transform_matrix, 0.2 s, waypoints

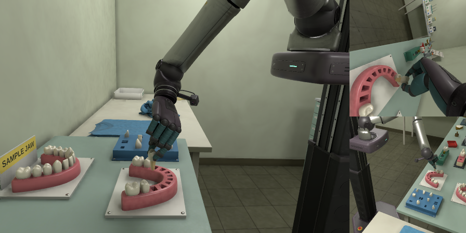R 536 205 121, 44 18 -88, -39 92 -1, 10, tips 15 28 124, 15 62 126, 7 45 63, -10 42 56, -22 42 51. Base. Camera 529 755 352, -7 -97 -24, -100 6 4
matrix: -0.807 -0.389 0.444 0.536 -0.344 0.921 0.181 0.205 -0.479 -0.007 -0.878 0.121; gripper: 0.010; thumb: 0.015 0.028 0.124; index: 0.015 0.062 0.126; middle: 0.007 0.045 0.063; ring: -0.010 0.042 0.056; little: -0.022 0.042 0.051
base: 0.000 0.000 0.000

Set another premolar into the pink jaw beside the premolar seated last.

matrix: -0.783 -0.445 0.435 0.532 -0.388 0.896 0.217 0.231 -0.486 0.002 -0.874 0.106; gripper: 0.000; thumb: 0.017 0.045 0.119; index: 0.018 0.045 0.120; ring: -0.011 0.043 0.056; little: -0.021 0.041 0.051
